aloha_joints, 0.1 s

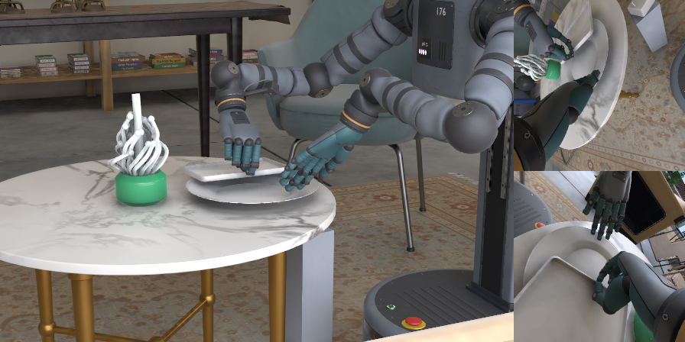R joints 35 40 -29 86 83 -85 -71, 436 -181 506, 6 0 -100, -1 100 0, 0, tips 18 37 106, 19 51 109, 6 46 62, -10 43 55, -22 42 50. L joints 52 34 -79 128 35 -81 17, 339 28 513, 17 30 -94, -43 88 20, 26, tips 55 -104 74, 26 -140 101, 4 -150 106, -17 -145 97, -40 -122 85. Torso joints 387. Camera 1024 1415 961, -35 -90 -25, -93 36 -1
[0.899, 0.597, -1.374, 2.234, 0.612, -1.413, 0.299, 0.27, 0.055, -0.104, 0.074, 0.026, -0.140, 0.101, 0.004, -0.150, 0.106, -0.017, -0.145, 0.097, -0.040, -0.122, 0.085, 0.605, 0.706, -0.507, 1.493, 1.451, -1.490, -1.240, 0.00, 0.018, 0.037, 0.106, 0.019, 0.051, 0.109, 0.006, 0.046, 0.062, -0.010, 0.043, 0.055, -0.022, 0.042, 0.050, 0.387]

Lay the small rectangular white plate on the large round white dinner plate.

[0.899, 0.597, -1.374, 2.234, 0.612, -1.413, 0.299, 0.27, 0.055, -0.104, 0.074, 0.026, -0.143, 0.098, 0.004, -0.153, 0.102, -0.017, -0.145, 0.097, -0.040, -0.122, 0.085, 0.631, 0.638, -0.553, 1.517, 1.405, -1.483, -1.149, 0.00, 0.020, 0.056, 0.093, 0.023, 0.035, 0.095, 0.006, 0.046, 0.062, -0.010, 0.043, 0.056, -0.021, 0.041, 0.051, 0.387]
